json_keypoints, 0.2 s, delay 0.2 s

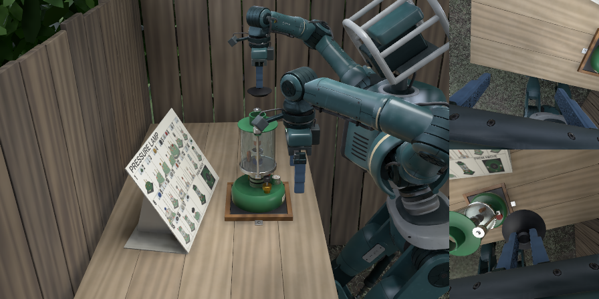R 384 -287 350, 0 -1 -100, -3 -100 1, 20. L 314 273 332, 0 0 -100, 0 -100 0, 110. Base. Camera 413 1234 881, 5 -89 -45, -100 -4 -4
{"right": {"points": [383.7, -285.7, 470.2, 384.1, -266.8, 350.0, 383.1, -306.8, 350.4]}, "left": {"points": [314.2, 272.8, 451.8, 314.1, 207.8, 331.7, 314.2, 337.8, 331.8]}, "base": [0.0, 0.0, 0.000]}

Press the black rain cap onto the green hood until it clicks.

{"right": {"points": [390.5, -185.2, 485.9, 390.7, -170.6, 365.8, 389.9, -200.9, 365.9]}, "left": {"points": [314.3, 272.9, 451.6, 314.2, 207.9, 331.7, 314.3, 337.9, 331.6]}}
